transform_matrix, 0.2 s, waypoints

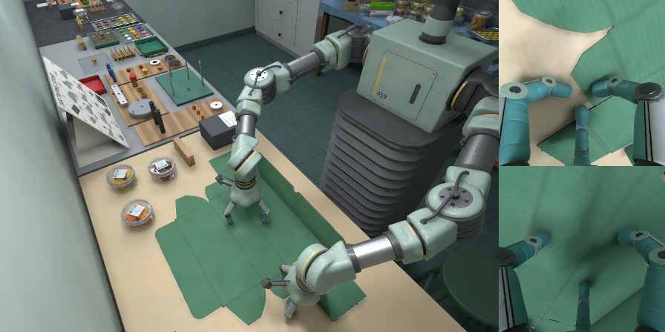R 592 -86 16, 0 0 -100, -100 7 0, 102, tips 0 -56 146, 53 29 145, -50 33 146. L 634 187 3, -1 -21 -98, -6 -98 21, 30, tips 0 23 133, 20 -11 132, -20 -11 132. Base. Camera 898 381 805, -39 -58 -72, -81 58 -2
right matrix: -0.072 -0.997 -0.002 0.592 -0.997 0.072 0.004 -0.086 -0.004 0.003 -1.000 0.016; gripper: 0.102; thumb: 0.000 -0.056 0.146; index: 0.053 0.029 0.145; middle: -0.050 0.033 0.146
left matrix: 0.998 -0.058 -0.011 0.634 -0.059 -0.977 -0.206 0.187 0.001 0.206 -0.978 0.003; gripper: 0.030; thumb: 0.000 0.023 0.133; index: 0.020 -0.011 0.132; middle: -0.020 -0.011 0.132
base: 0.000 0.000 0.000

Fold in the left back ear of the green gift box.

right matrix: -0.066 -0.998 -0.017 0.590 -0.998 0.066 0.002 -0.084 -0.001 0.017 -1.000 -0.003; gripper: 0.100; thumb: 0.000 -0.057 0.147; index: 0.048 0.028 0.147; middle: -0.051 0.029 0.147
left matrix: 0.998 -0.057 -0.011 0.635 -0.058 -0.977 -0.206 0.174 0.001 0.206 -0.979 -0.002; thumb: 0.000 0.022 0.132; index: 0.020 -0.012 0.132; middle: -0.020 -0.012 0.132
